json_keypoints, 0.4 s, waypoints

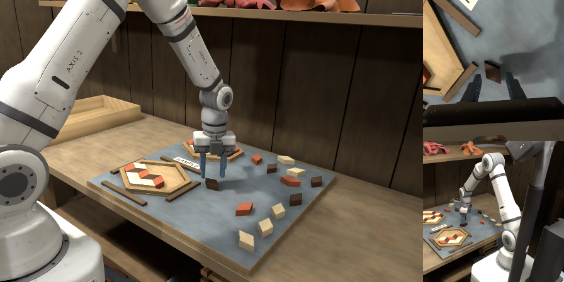R 562 -54 63, 0 0 -100, 71 -70 0, 44. Base. Camera -115 -536 495, 75 55 -37, 60 -80 4
{"arm": {"points": [561.5, -54.4, 183.4, 539.0, -31.8, 63.4, 584.8, -77.0, 63.5]}, "base": [0.0, 0.0, 0.000]}

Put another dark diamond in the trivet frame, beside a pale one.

{"arm": {"points": [560.2, -53.6, 163.7, 540.1, -32.2, 43.5, 583.1, -74.6, 43.9]}, "base": [0.2, 0.0, 0.000]}
